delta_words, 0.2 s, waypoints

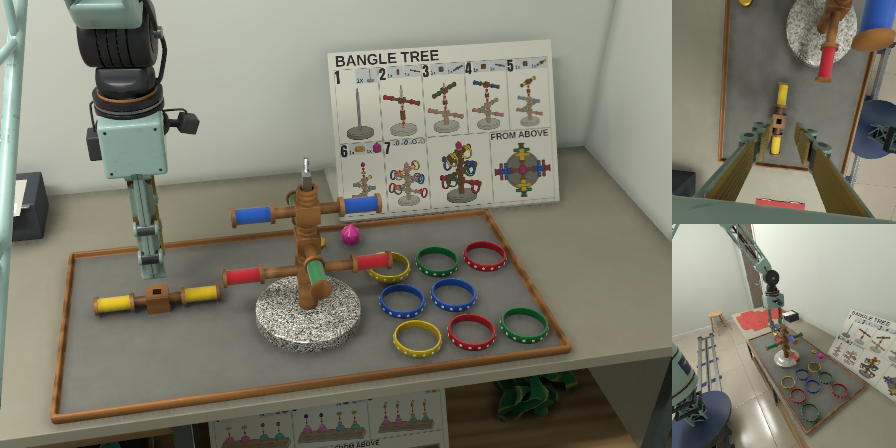R -264 723 957, 1 100 -1, 19 -2 -98, 44. Camera 1642, 1 57 82, 100 -1 0

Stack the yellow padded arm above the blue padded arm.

R left 5 down 14 away 10 tipaway 1 tipleft 1
